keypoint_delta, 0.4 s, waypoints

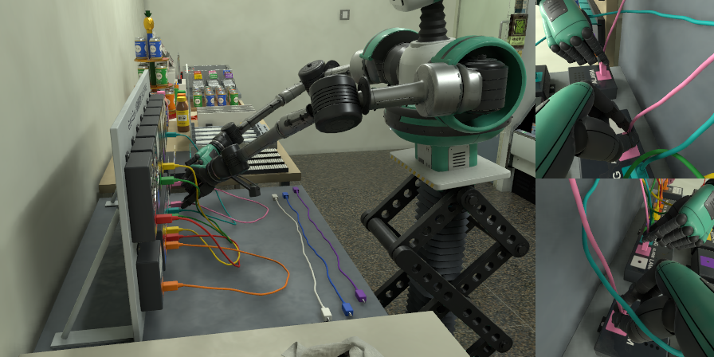R -258 503 1452, -85 52 -13, 15 0 -99, 0, tips 16 38 124, 20 51 126, 7 44 64, -10 41 57, -22 41 52. L -230 501 1280, -73 68 -10, 13 0 -99, 0, tips 19 -39 124, 17 -54 126, 7 -44 64, -10 -41 57, -22 -41 52. Base. Camera 1336, 0 32 95, 100 1 0

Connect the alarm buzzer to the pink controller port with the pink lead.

R490500498500499500500499500t500513495i500485494m500501499r499501498l500501499 L490501495499498499499499499t498485494i502516494m500499498r500499499l500500500 B500500500
